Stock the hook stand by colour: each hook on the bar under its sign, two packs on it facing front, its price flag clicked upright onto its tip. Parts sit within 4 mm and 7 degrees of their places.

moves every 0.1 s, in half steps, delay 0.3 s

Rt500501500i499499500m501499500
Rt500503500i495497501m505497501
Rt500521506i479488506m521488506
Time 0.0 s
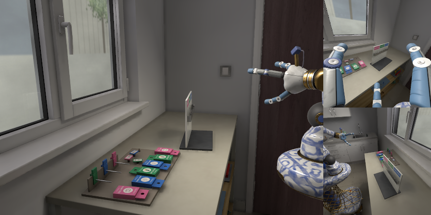C512 R594527482449507586581539545142t500418647i571541647m429541647e674487483

Rt500529507i479488505m521488505
Rt500527505i479488504m521488504
Rt500517501i481489501m521488501
Rt500510499i485491499m521488499
Rt500509499i488493499m521488498
Rt500510497i491495497m518490497
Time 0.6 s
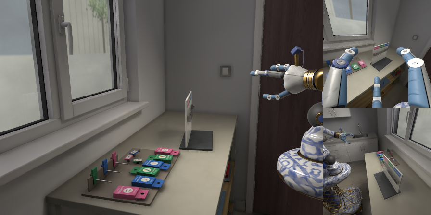C512 R594527482449507586581539545098t500445653i550529652m450529652e674487483

Rt500512496i493496497m516491497
Rt500511495i494497497m515492497
Rt500508496i495497497m513492497
Rt500504498
hold
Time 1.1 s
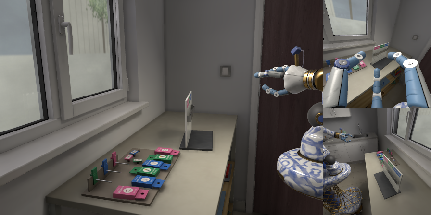C512 R594527482449507586581539545050t500462650i531518650m478513650e674487483

B503502498
B509508491
B519517482
B528526473
B537532467
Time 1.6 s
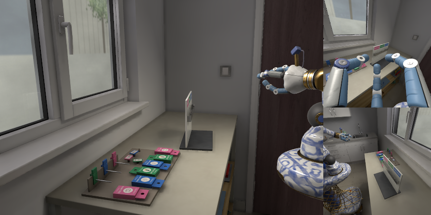C512 R594527482449507586581539545031t500470647i527515647m491505647e674487482

B543536461
R498500501 B547540457
B548542455
B548541455
B546539457
